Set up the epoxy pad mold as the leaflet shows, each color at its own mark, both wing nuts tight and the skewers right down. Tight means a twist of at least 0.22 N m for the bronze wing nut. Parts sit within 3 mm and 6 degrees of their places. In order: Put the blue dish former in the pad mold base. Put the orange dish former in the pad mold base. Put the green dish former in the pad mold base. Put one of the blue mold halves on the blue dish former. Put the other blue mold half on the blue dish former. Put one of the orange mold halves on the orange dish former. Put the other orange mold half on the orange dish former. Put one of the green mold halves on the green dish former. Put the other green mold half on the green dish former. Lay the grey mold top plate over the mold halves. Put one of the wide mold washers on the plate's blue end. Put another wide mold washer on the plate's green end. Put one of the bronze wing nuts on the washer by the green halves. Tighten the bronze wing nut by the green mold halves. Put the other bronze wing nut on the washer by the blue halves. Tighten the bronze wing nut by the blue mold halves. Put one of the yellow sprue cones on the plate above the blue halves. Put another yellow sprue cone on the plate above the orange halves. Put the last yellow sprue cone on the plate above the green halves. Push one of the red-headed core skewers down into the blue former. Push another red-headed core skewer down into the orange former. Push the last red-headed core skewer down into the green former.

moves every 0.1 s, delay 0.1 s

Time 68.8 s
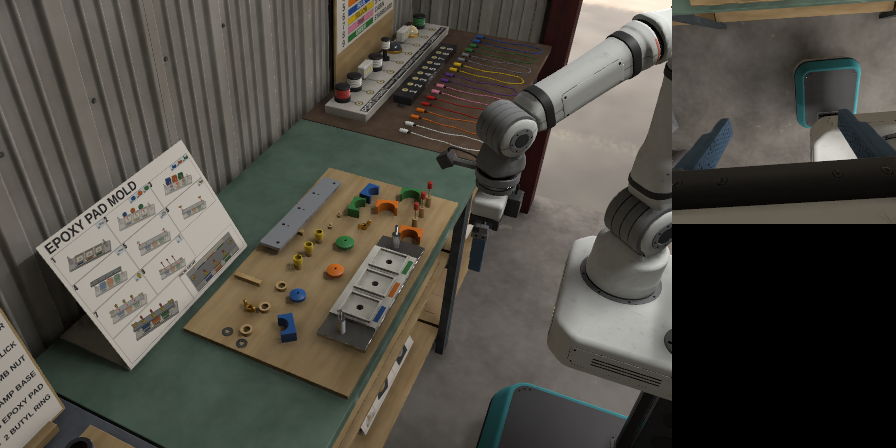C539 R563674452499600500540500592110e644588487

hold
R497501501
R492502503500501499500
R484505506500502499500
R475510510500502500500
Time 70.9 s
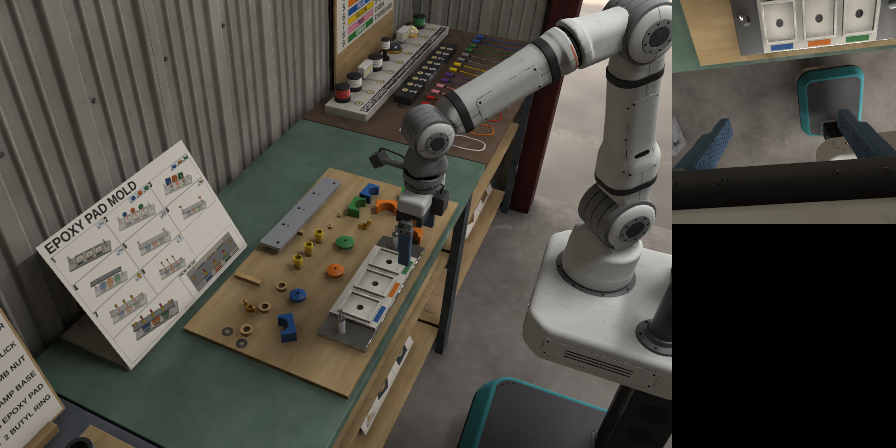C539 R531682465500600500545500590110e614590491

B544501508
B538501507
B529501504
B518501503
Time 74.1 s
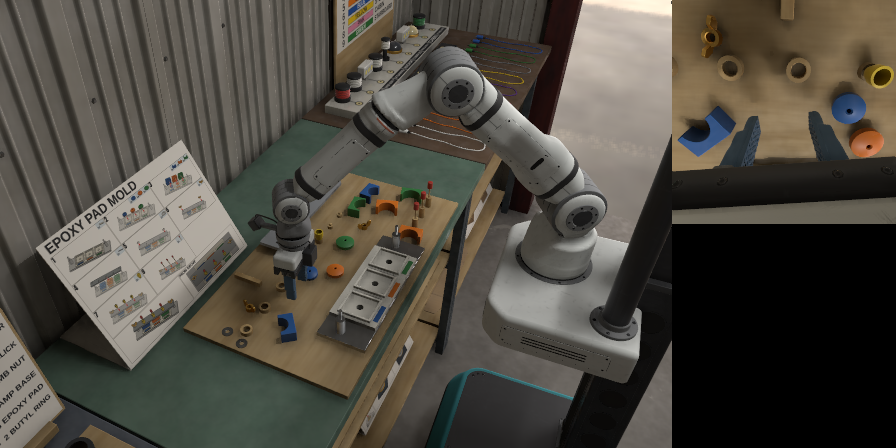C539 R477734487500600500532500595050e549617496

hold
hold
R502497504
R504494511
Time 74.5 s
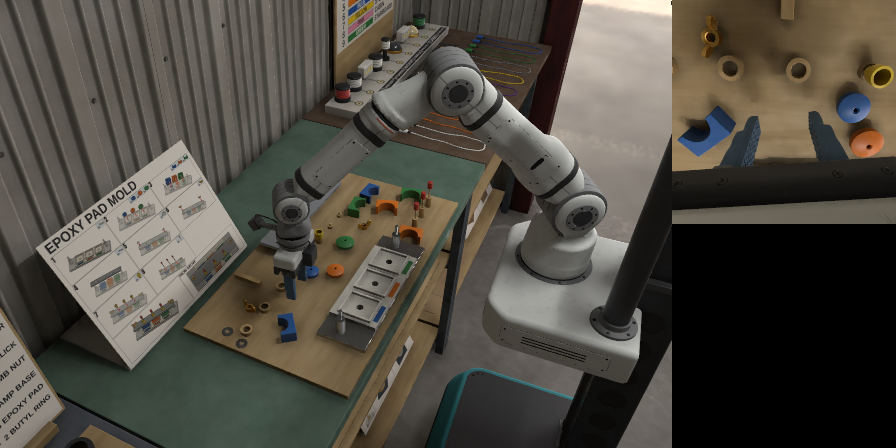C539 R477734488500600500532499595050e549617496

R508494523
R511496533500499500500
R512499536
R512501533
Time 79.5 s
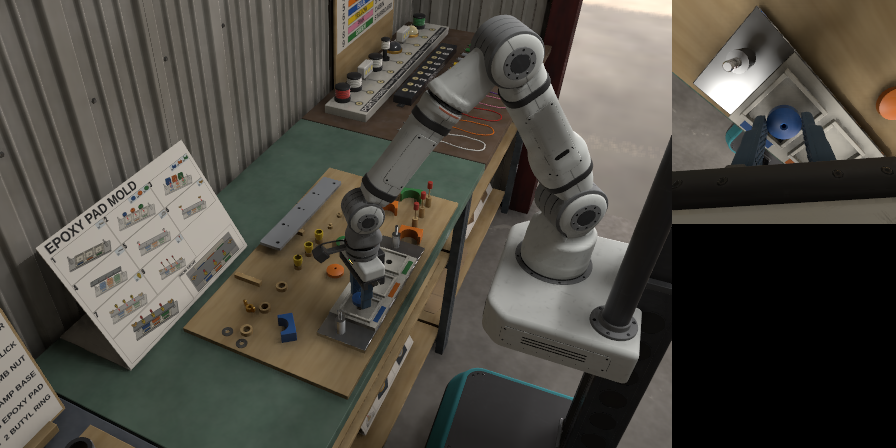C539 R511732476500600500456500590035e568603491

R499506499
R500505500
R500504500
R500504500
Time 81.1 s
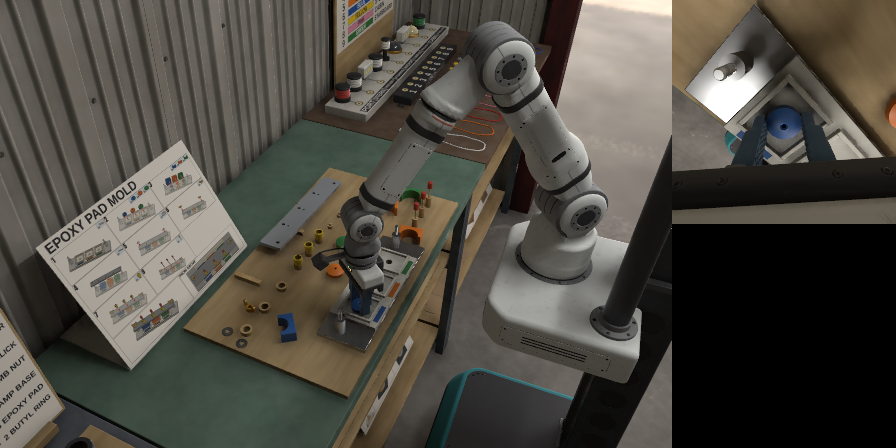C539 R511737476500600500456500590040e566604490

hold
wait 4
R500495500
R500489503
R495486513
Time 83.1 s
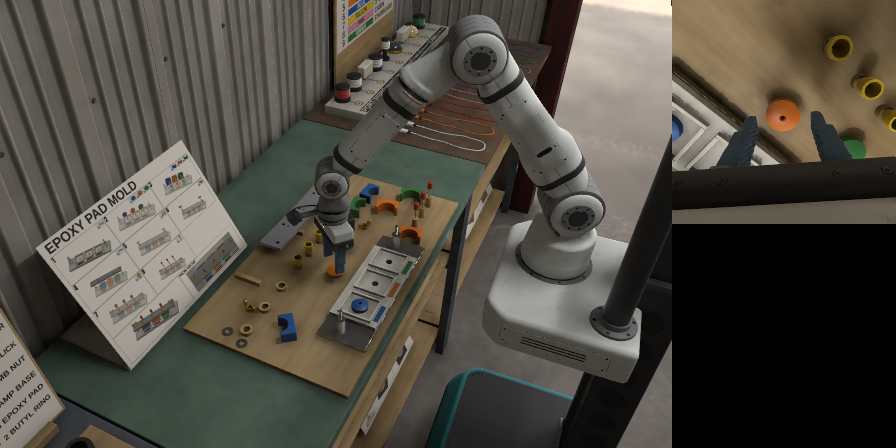C539 R497734507500600500458500591054e560607506

R501504500500501500500
R502508500
R502512500
R501512500
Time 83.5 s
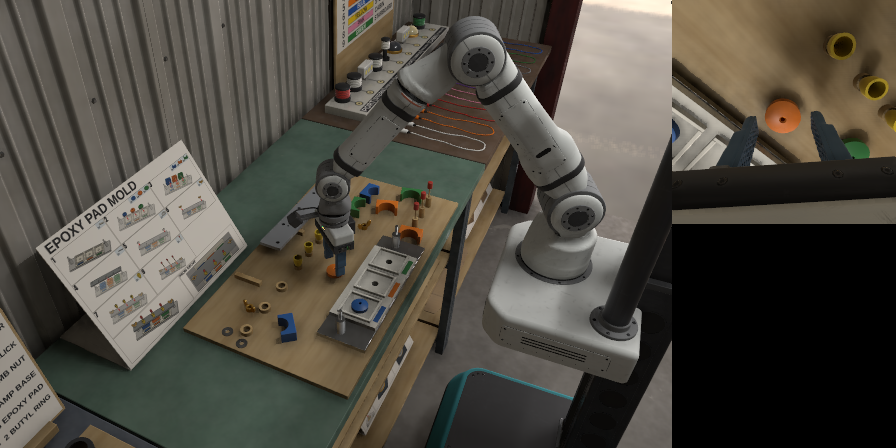C539 R497737507500600500459500591054e558608506

R501510500
R500506500
hold
R500501500
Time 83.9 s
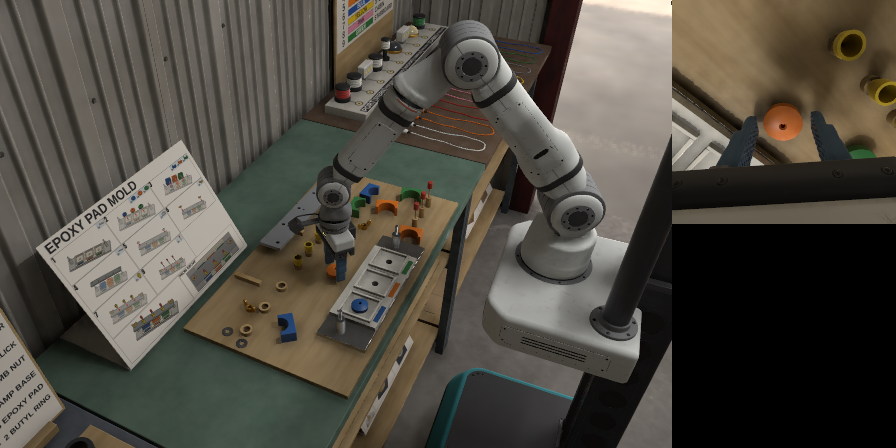C539 R497740507500600500459500591054e556610506

R500500500500500500480
hold
hold
hold
hold
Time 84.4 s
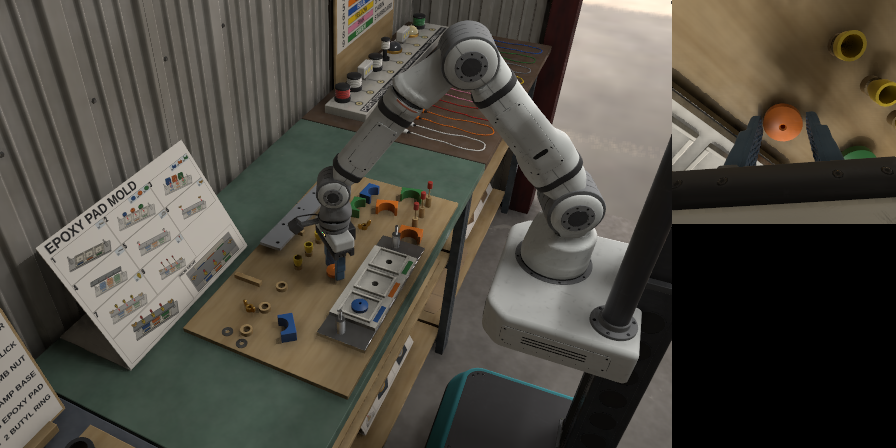C539 R497740507500600500459500591040e556610506

hold
hold
R501500500500500500494
hold
hold
R500500500
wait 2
R500494500
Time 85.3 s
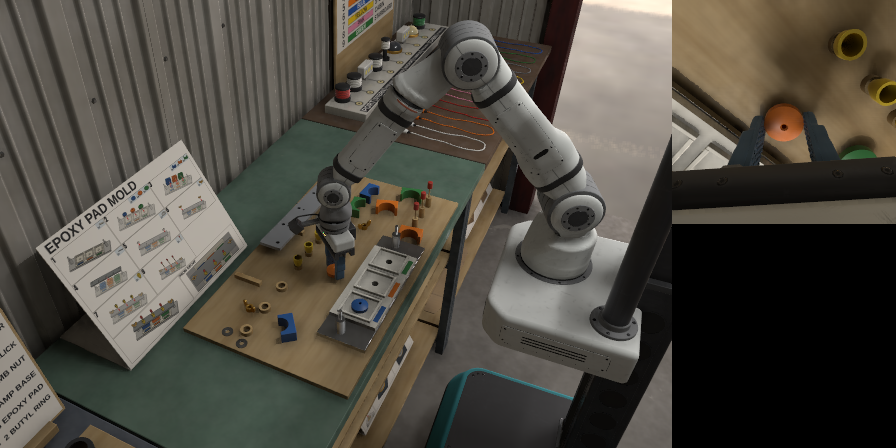C539 R497740507500600500459500591040e556610506

R502487499
R511479494500499500500
R521476487
R532481481500499500500
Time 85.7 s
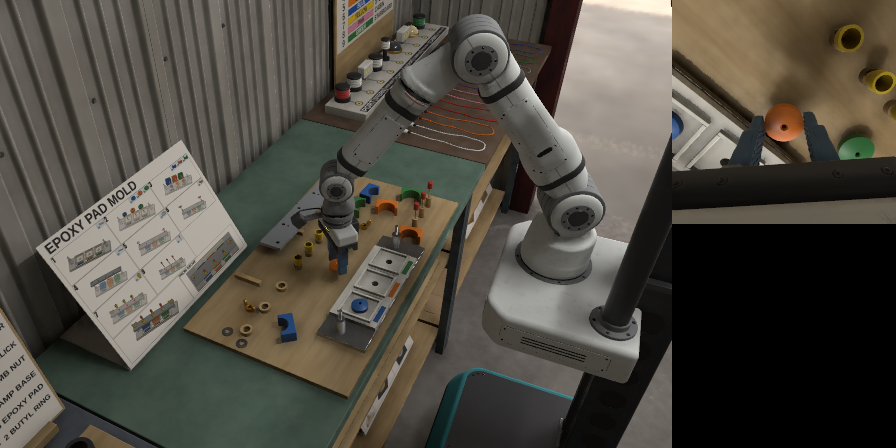C539 R503732504500600500458500591040e563605504

R537490478500498500500
R537499479
R532503481
R522505487500499499500
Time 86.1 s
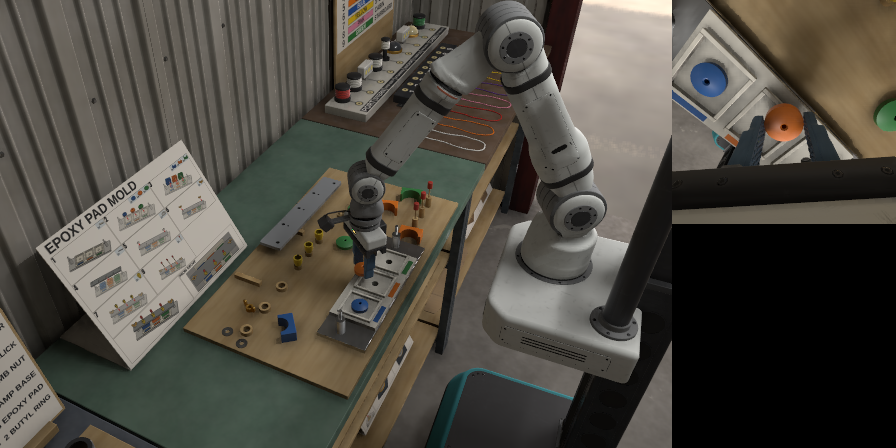C539 R516731496499600500456499590040e573599501

R512505493
R504503497
R502501499
R501500500
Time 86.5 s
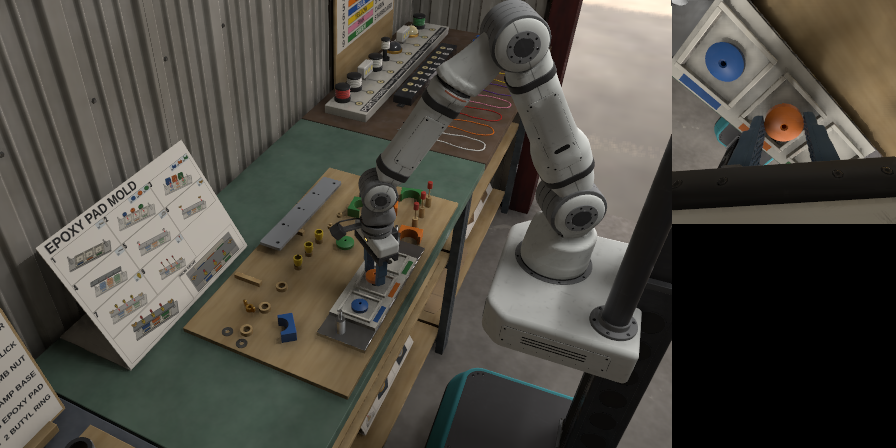C539 R519732494500600500456500590040e574599500

hold
hold
R500502500
R501504499
R501506499
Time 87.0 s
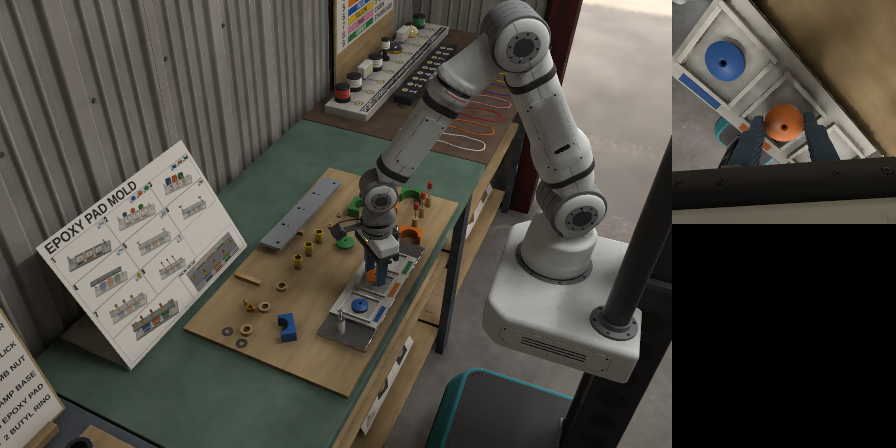C539 R519733494500600500456500590040e573599500

R501505499
R500505500
R500504500
R500504500
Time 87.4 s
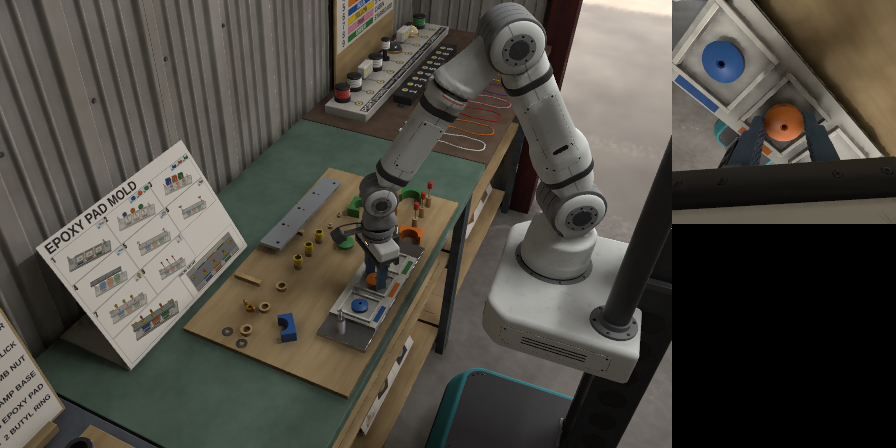C539 R520736494500600500456500590040e571600499

R500504500
R500504500
hold
hold
R500500500
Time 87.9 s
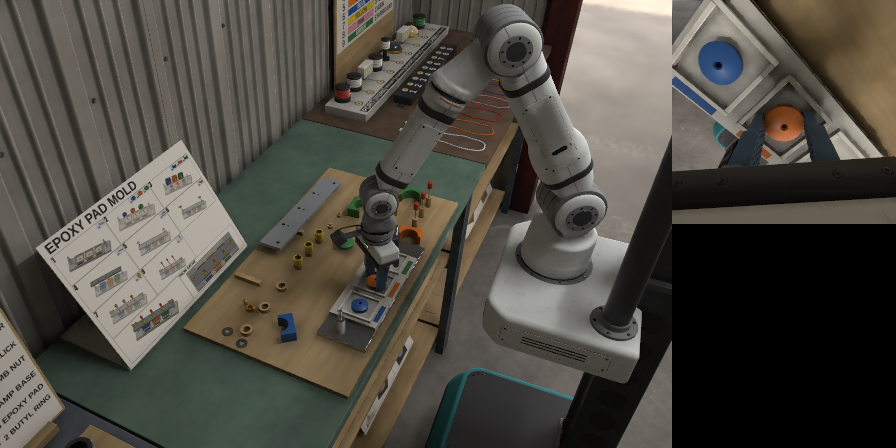C539 R520737494500600501456500590040e570601499

hold
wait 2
R500500500500500500514
R500500500500500500505
hold
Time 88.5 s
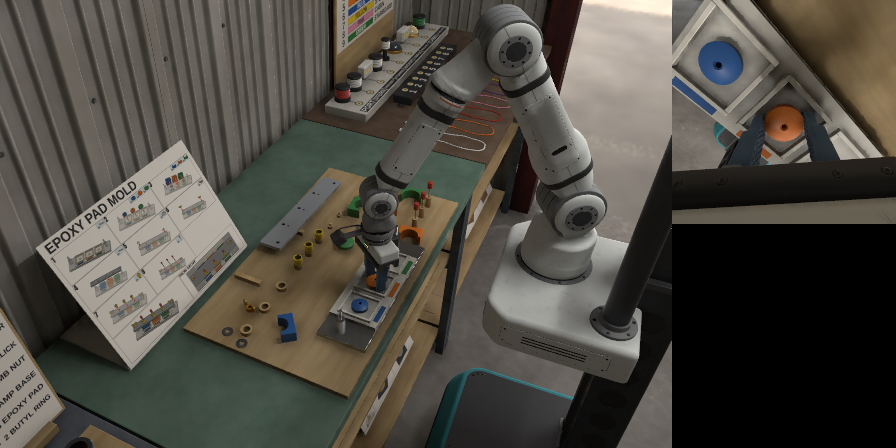C539 R520737494500600500456500590048e570601499

hold
hold
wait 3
R500494500
R499488503
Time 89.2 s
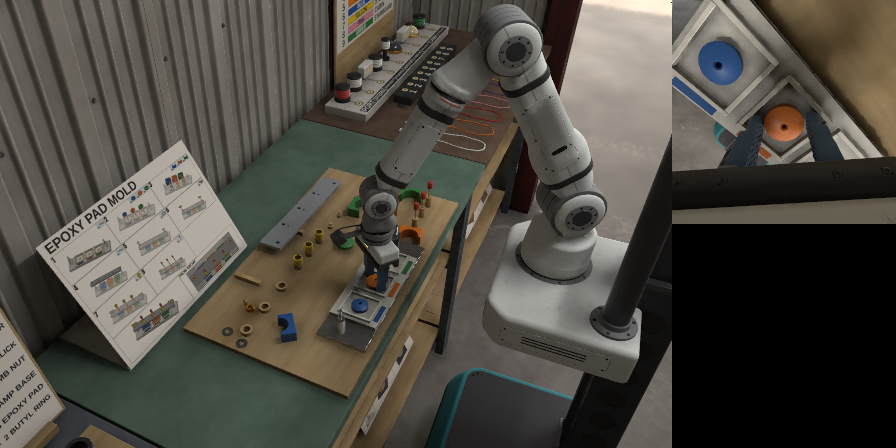C539 R519736494500600500456500590045e571600499

R493484517
R486486532499500501513
R480491544499501500500
R479496548500501500500
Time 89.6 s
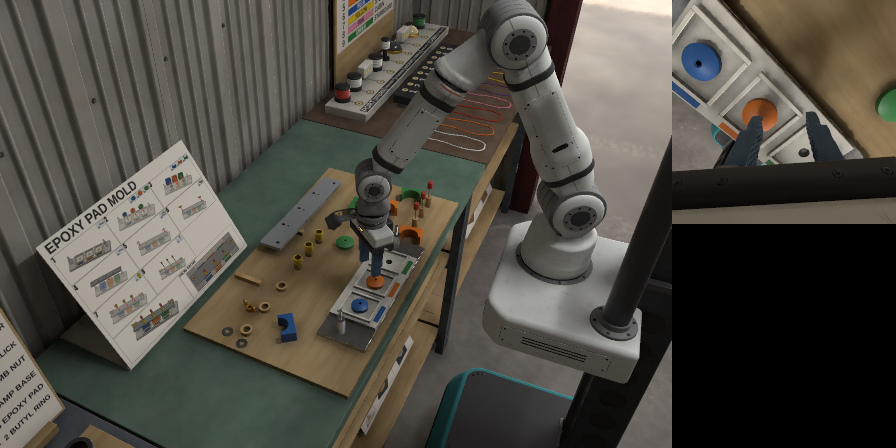C539 R513730508500600499456501590053e573599505

R478499549
R479501549
R480504545501501500500
R483507537
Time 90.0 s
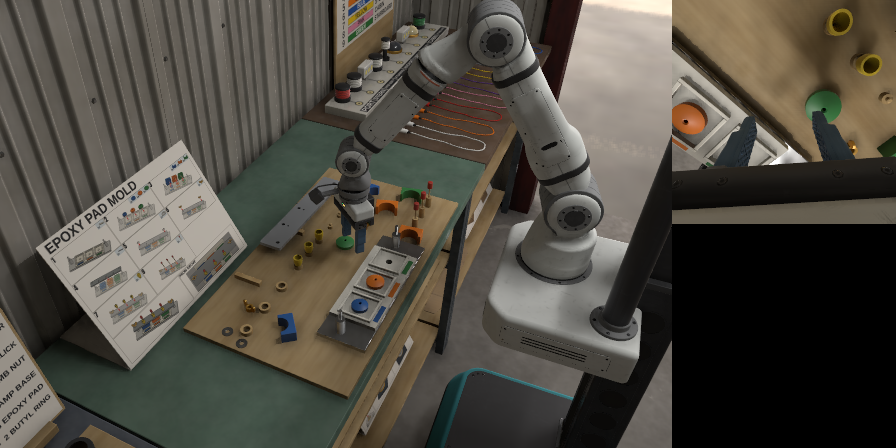C539 R505731527500600500457500590058e567603514

R489509524
R495509513
R498506505
hold
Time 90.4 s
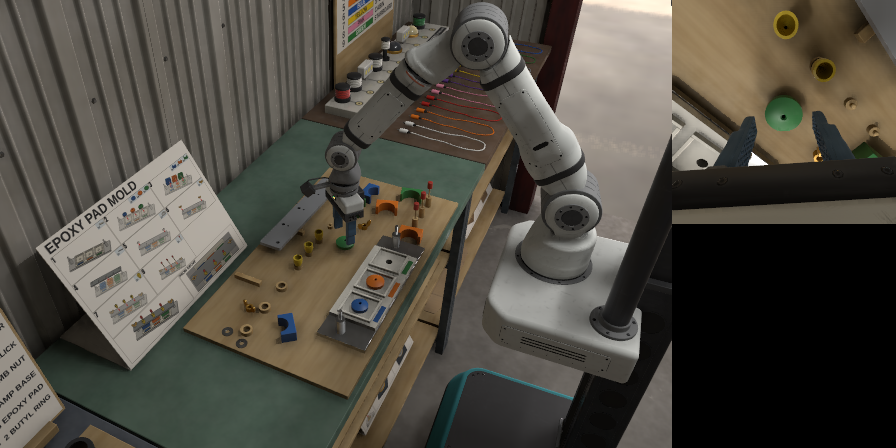C539 R502734532500600500457500590058e563606518

hold
hold
R501503500
R502507499
R502511499
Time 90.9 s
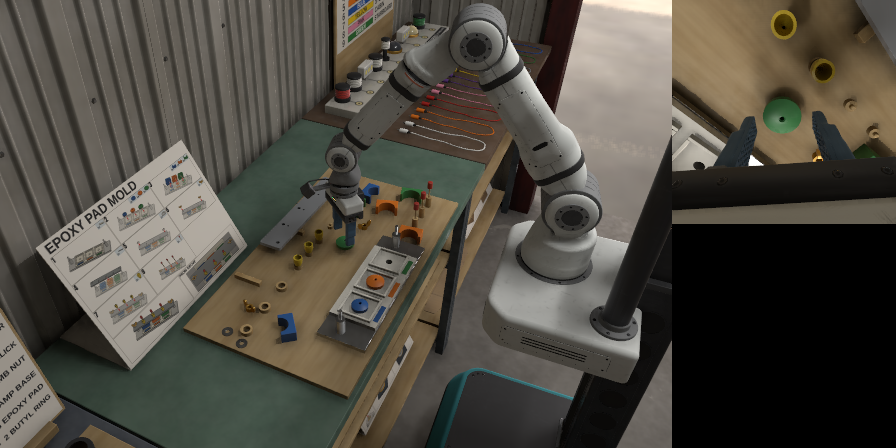C539 R503736532500600500457500590058e562607518

R502512500
R501510500
R500507500
hold
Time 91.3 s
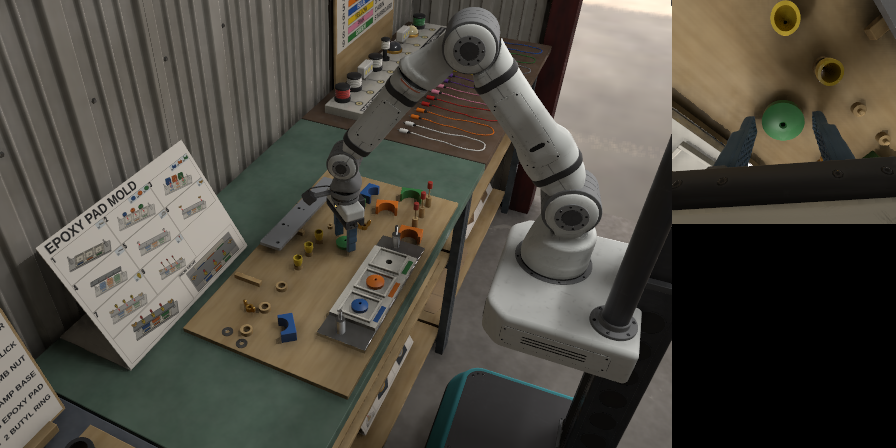C539 R503740532500600500457500590058e559609518

hold
R500499500500500500480
hold
hold
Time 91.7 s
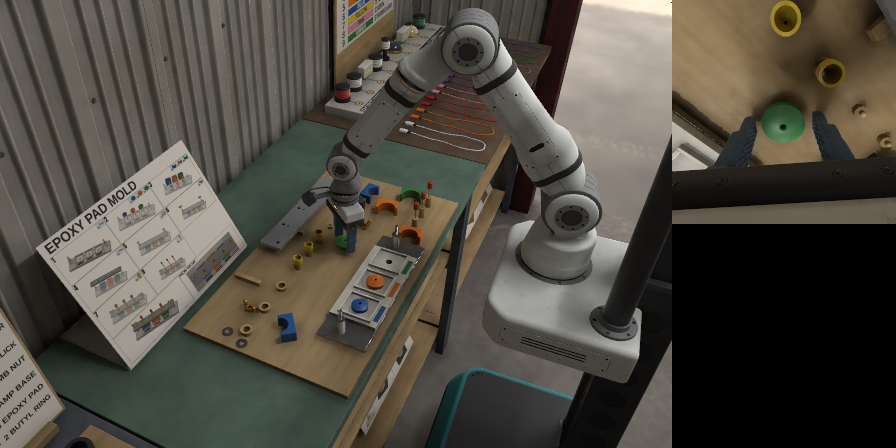C539 R503740532500600500457500590050e559609518

hold
hold
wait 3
R501495500
R502488499
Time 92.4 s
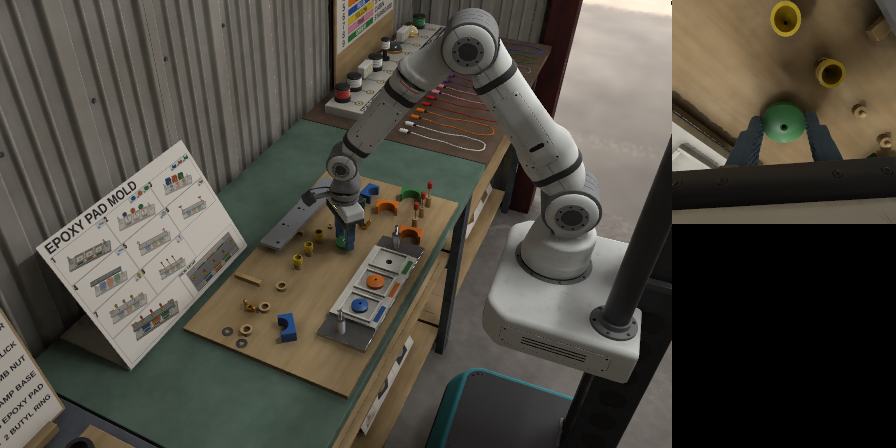C539 R503739532500600500457500590043e560608518

R509479493
R517475487
R525479480
R531487475499499500500
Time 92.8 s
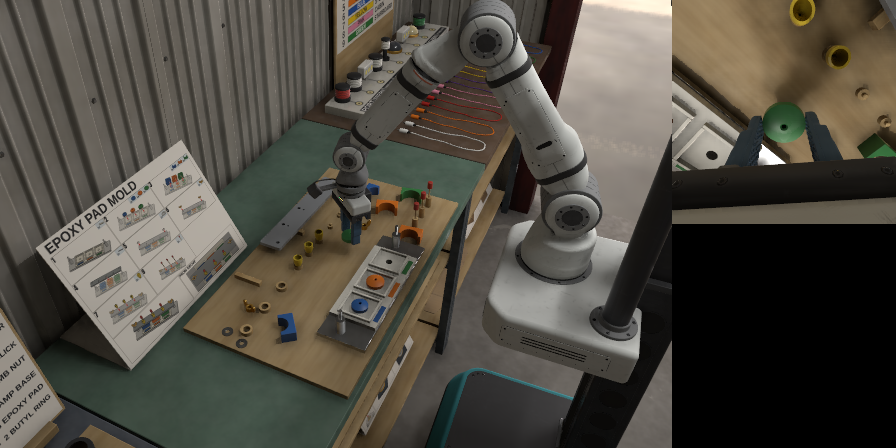C539 R509731527500600500457500590043e569602515

R534495472
R534499472500499500500
R532503475
R527505479
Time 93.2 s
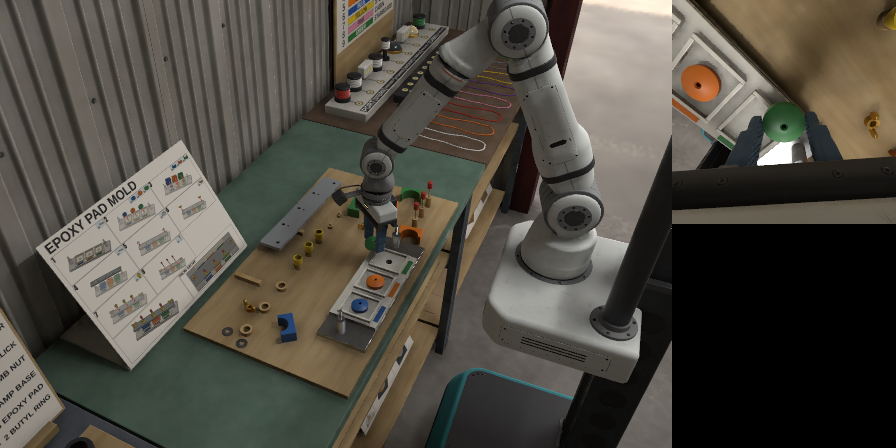C539 R523730516499600500456499590043e578597509

R518506486
R510506493
R504504497
hold
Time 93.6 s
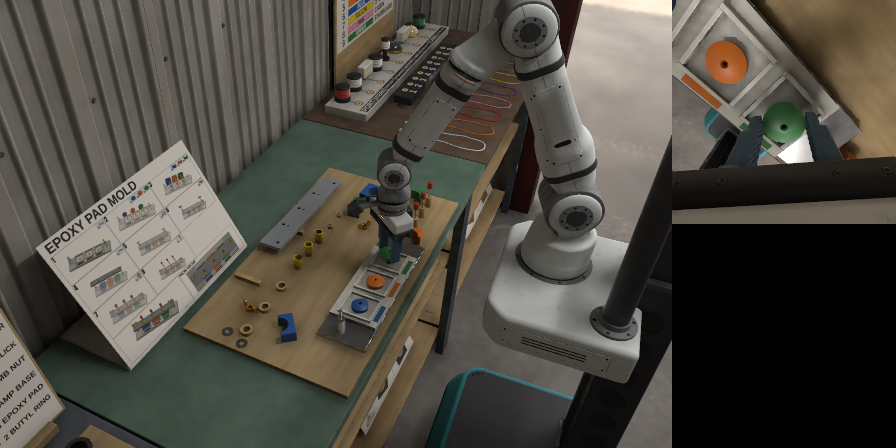C539 R528732512500600500456500590043e579596508

R500500500500499500500
hold
hold
hold
R500502500
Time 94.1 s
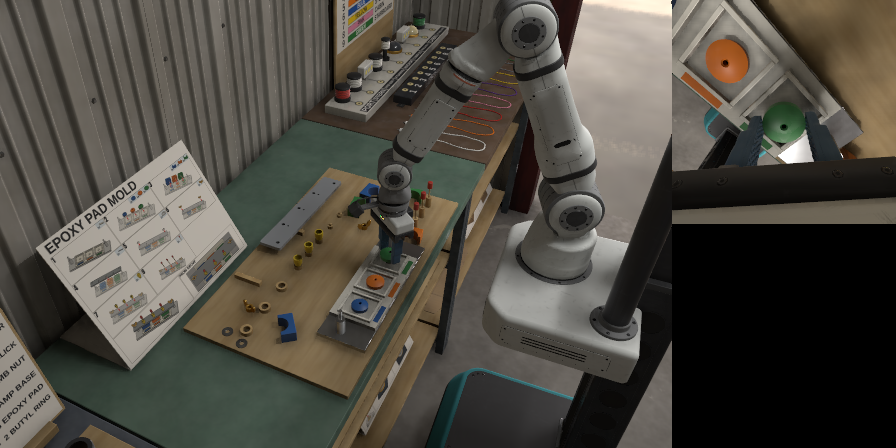C539 R528732512500600500455500589043e579596508

R500504500
R500506500
R500505500
R500504500
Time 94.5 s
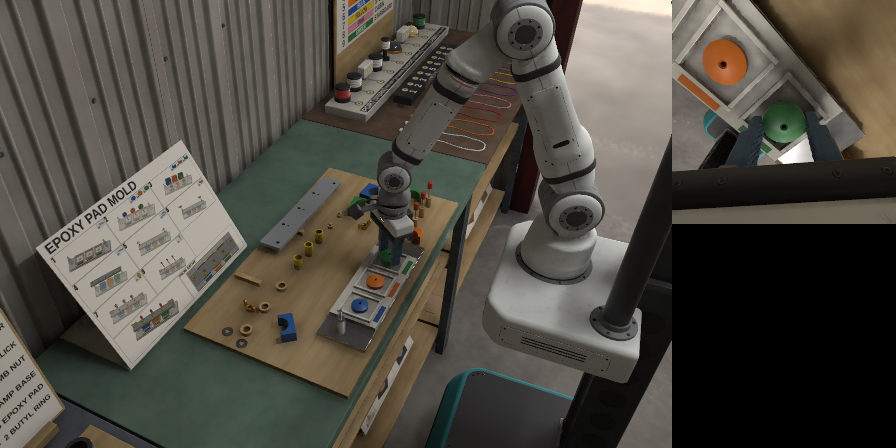C539 R528734512500600500455500589043e577597508

R500504500
R500504500
R500504500
R500504500
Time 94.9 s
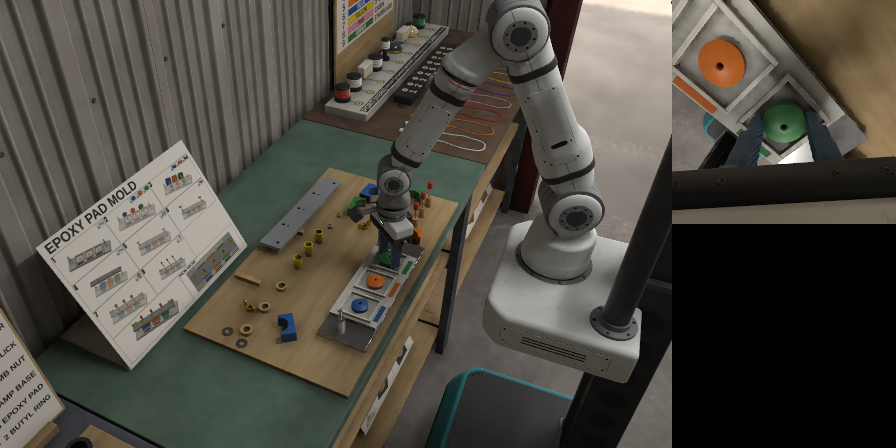C539 R528736512500600500455500589043e576598508

hold
hold
R500501500500500500514
R500501500500500500504
hold
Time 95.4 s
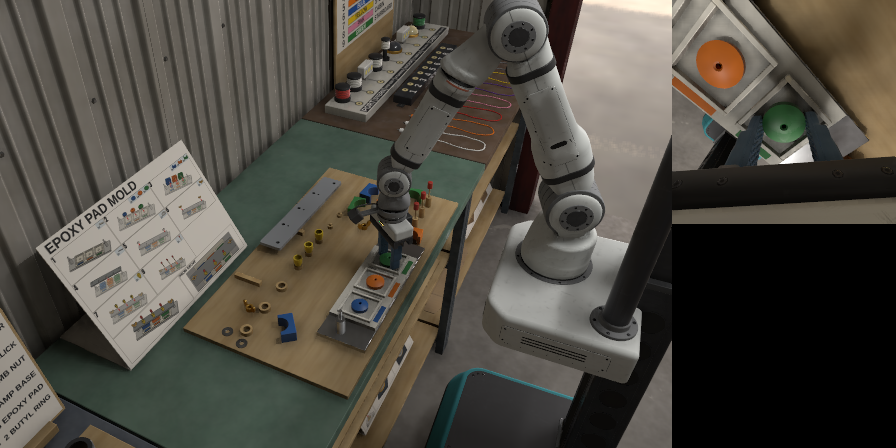C539 R528737512500600500455500589045e575598508

hold
hold
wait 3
R500493500
R500485502
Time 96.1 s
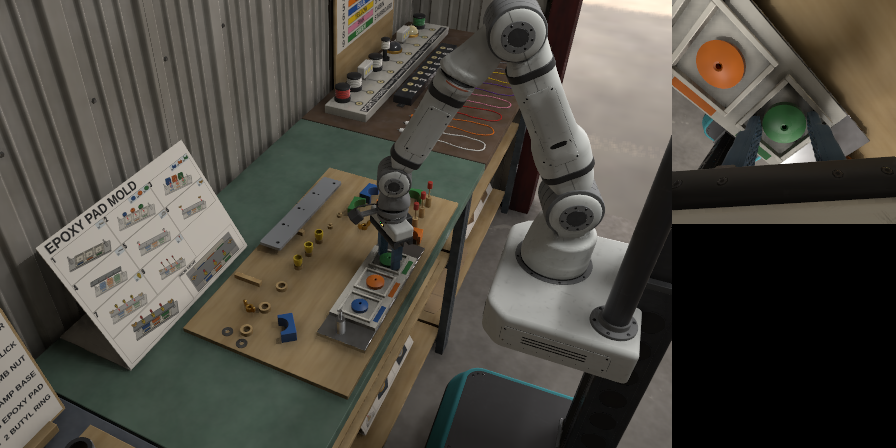C539 R528737512500600500455500589047e576598508

R499473508500499500500
R498466516500496500481
R495469529499493500500
R494479541500490500500
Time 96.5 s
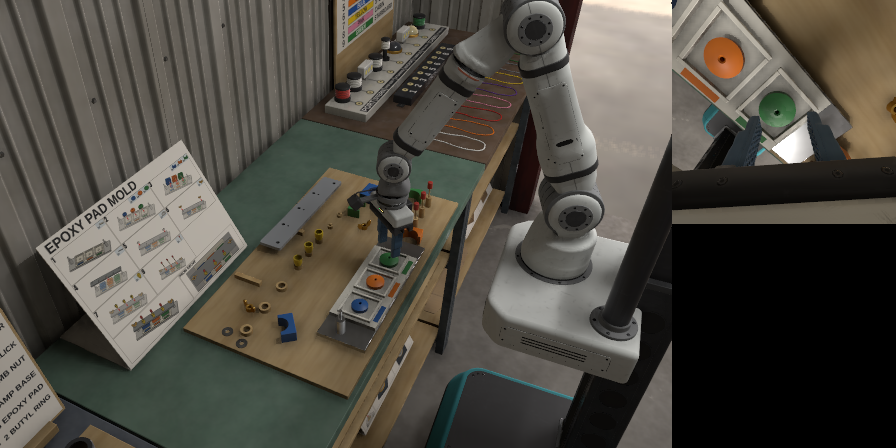C539 R527724519500600500451500587047e586594510

R492489549500489500500
R492495551500488500500
R493499552501488500500
R493501552501488500500
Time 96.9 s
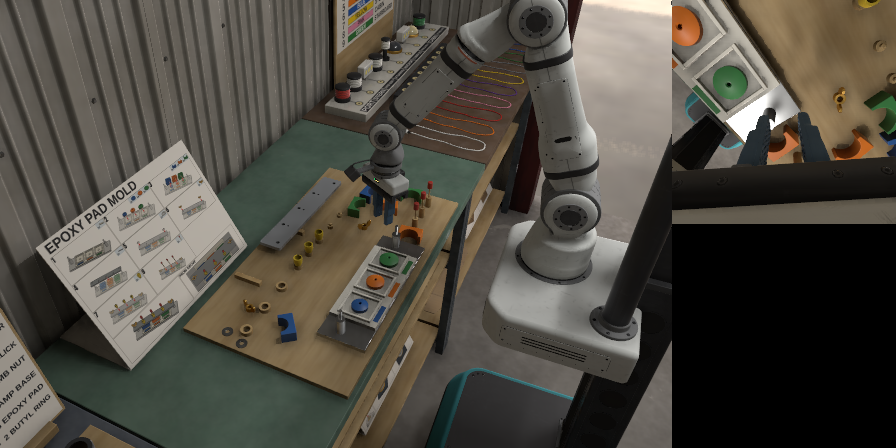C539 R524721539500600499437500578028e584595517

R492501552501488500500
R492501552501488500500
R492501552501488500500
R492502551500488500500
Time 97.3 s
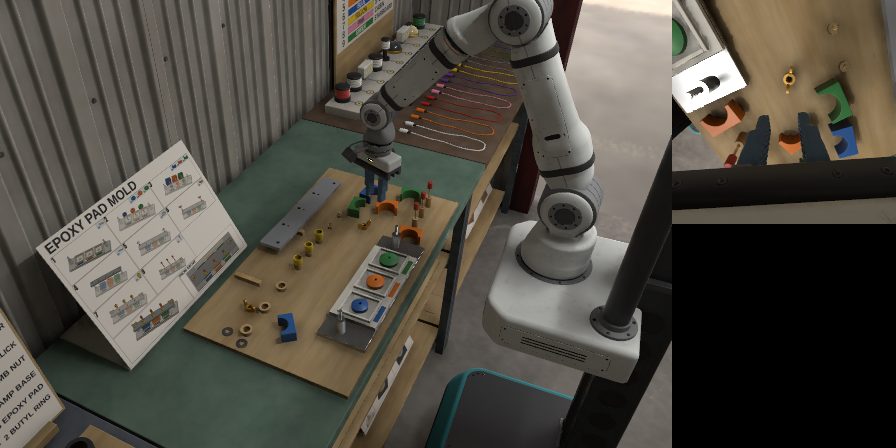C539 R521721558500600500426500567028e579599527

R493506550500488500500
R493512548501489500500
R494521538501491500500
R496526526501494500500
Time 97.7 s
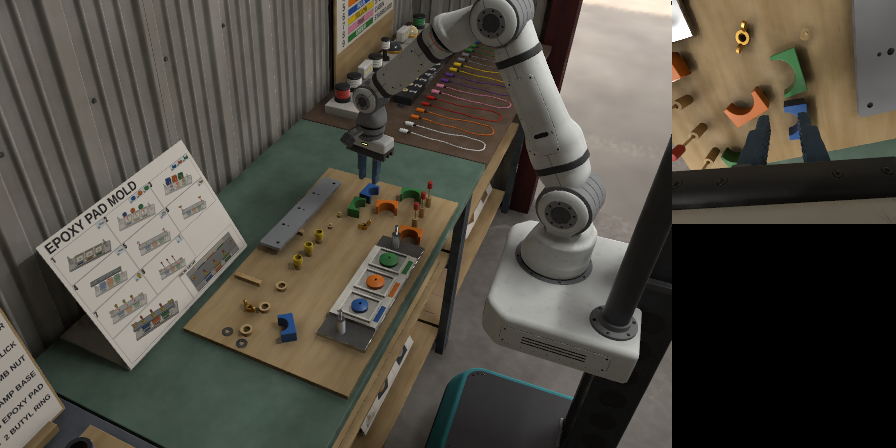C539 R518724578500600499416501554028e573606539

R498524514
R499516506501499501500
R500508500
R501502499500500500500
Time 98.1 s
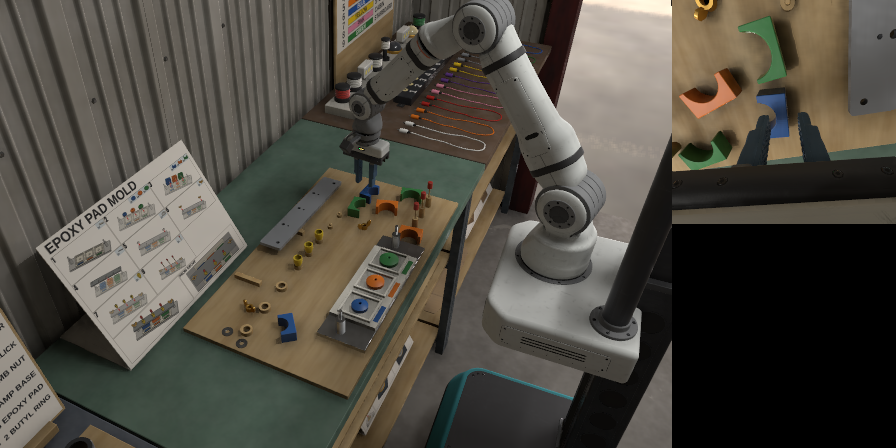C539 R517733584500600500414500551028e570610543

hold
hold
R501503500
R502507500500499500500
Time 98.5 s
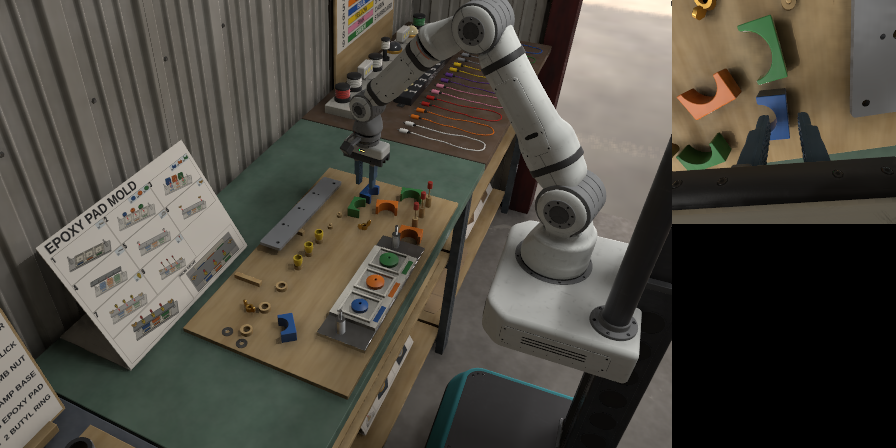C539 R517733584500600500414500551028e569610543

R502511500
R501511500
R501509500
R501506500
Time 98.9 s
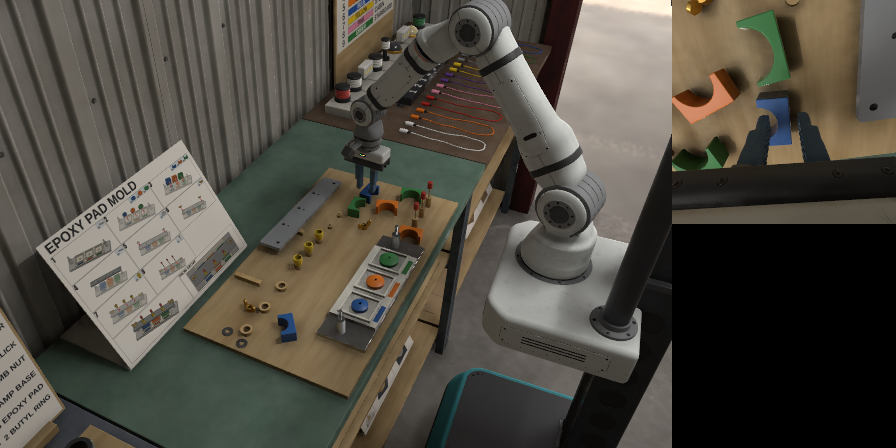C539 R518737584500600500413500550028e568612544

hold
hold
R500500500500500500481
hold
